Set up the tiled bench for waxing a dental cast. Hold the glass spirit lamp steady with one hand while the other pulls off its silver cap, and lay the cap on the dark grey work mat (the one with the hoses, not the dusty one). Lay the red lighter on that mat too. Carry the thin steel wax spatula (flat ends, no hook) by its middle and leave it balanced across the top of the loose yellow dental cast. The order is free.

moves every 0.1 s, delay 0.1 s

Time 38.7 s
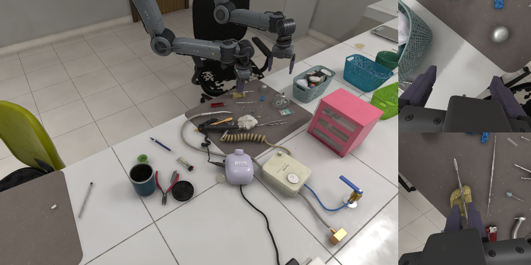C546 R548688503500600500517500402015e459629513 L602677527508599488411513545094e533628591

hold
Re503499505
hold
Re506498502
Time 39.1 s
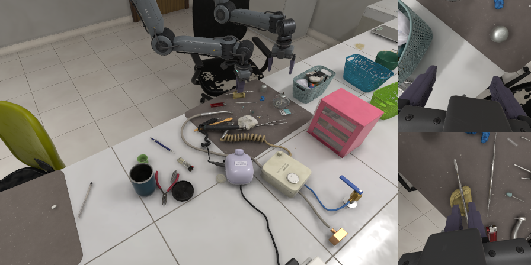C546 R548689503500600500517500402015e460628514 L602677527508599488411513545094e533628591

Re509497503
R500497501500500500540
R495487501500500500540e500501493
R489476500500500500540
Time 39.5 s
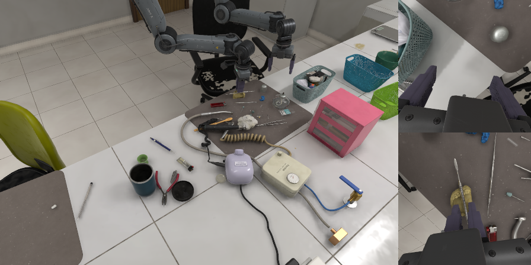C546 R548687503500600500517500402015e462628514 L602677527508599488411513545094e533628592

R487470501500500500540
R487469501500500501540
R489475502500500501540
R492484501500500500540
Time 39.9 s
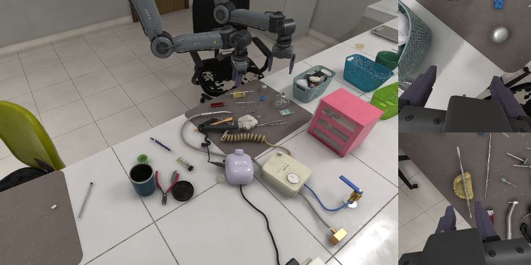C546 R543674503500600500518500402049e457628503 L602677527508599488411513545094e533628591

R496492501500500500539
hold
hold
hold
